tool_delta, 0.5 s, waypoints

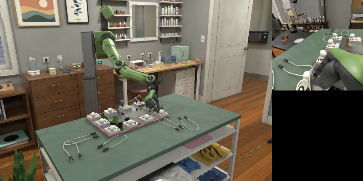R 127 522 1287, 47 78 -42, -68 1 -73, 0, tips 15 36 124, 16 57 126, 7 44 64, -10 42 56. Base. Camera 1415, -1 29 96, 100 2 0

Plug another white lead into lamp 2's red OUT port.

R494500504500500500500t503523491i504477490m500501499r500501499 B500500500
